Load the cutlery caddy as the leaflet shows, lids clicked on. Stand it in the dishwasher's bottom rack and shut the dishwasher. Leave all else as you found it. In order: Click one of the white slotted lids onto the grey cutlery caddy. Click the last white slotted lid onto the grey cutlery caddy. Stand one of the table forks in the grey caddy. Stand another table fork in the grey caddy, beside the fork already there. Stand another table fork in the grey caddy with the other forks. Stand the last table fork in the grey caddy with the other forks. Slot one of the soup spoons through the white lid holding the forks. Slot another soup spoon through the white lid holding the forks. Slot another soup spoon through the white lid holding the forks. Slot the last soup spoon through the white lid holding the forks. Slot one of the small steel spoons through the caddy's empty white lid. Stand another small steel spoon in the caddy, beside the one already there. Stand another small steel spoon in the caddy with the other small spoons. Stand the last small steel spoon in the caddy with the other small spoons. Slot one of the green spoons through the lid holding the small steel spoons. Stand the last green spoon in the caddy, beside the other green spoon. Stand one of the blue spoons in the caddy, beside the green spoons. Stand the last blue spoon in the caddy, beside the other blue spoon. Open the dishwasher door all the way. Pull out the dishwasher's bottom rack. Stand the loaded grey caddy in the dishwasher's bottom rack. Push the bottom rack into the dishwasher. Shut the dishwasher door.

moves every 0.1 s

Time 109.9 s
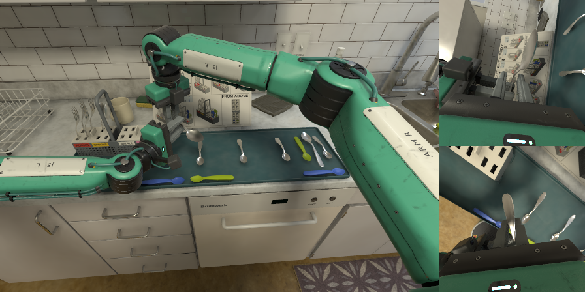C541 R463589378493599507567500574013e551543335 L470587375544500590500600500021e362562296 E497541

hold
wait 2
L501499499500500500479
hold
hold
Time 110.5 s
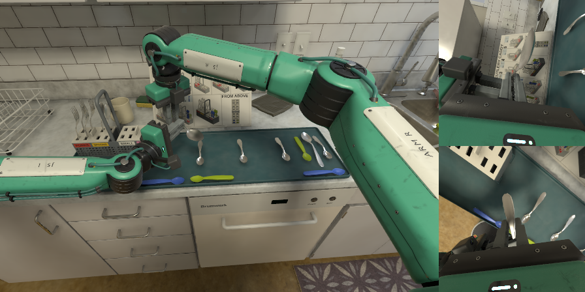C541 R463589378493599507567500574013e551543335 L470587375544500590500600500003e362562296 E497541

hold
R502500498500500500519
hold
hold
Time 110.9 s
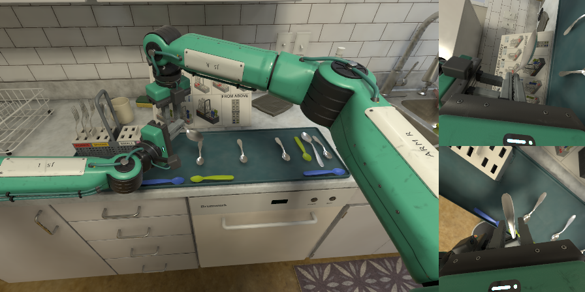C541 R463589378492599507567500574032e552543335 L470587375544500590500600500002e362562296 E497541

hold
R501494499
R501485499
R511482501500495500500 L499498495499499497500
